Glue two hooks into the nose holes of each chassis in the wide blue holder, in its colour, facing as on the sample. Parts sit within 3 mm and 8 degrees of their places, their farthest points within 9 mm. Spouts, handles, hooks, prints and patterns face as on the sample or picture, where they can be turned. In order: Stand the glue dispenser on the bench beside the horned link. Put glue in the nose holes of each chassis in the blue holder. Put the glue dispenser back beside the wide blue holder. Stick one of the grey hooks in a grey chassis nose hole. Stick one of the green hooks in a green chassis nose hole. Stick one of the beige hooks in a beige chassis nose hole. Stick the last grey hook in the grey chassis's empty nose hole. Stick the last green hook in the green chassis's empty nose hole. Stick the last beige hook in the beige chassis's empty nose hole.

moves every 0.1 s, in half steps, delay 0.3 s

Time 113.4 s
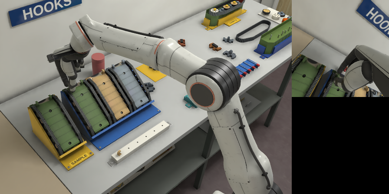C542 R443696481503600494441506580005t521547677i522585678m509562606r486557594l470555584e546622399

R540458459500516500500
R552478443502534501500
R561504437503550499500
R566526428501560498500
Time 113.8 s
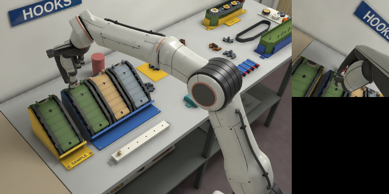C542 R444691480503600494442507581005t521547677i522585678m509562606r486557594l470555584e548621397

R567534426501566498500
R568544425502570497500
R567546426503572495500
R564548427503572495500
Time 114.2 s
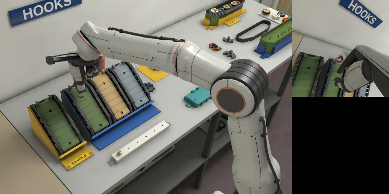C542 R456690467499600494472505596005t521547677i522585678m509562606r486557594l470555584e558614386

R563550429501570494500
R565552425501572494500
R564550427501570494500
R560552434499556494500
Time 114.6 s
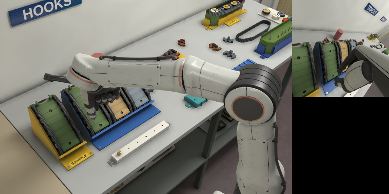C542 R470700451496600498524503597005t521547677i522585678m509562606r486557594l470555584e561612379

R555554442499538494500
R538548462498522496500
R519540481
R505524496
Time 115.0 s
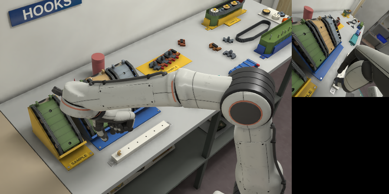C542 R485713435497600502570501572005t521547677i522585678m509562606r486557594l470555584e559612377

R503510499
hold
R503500499
Ri500501501
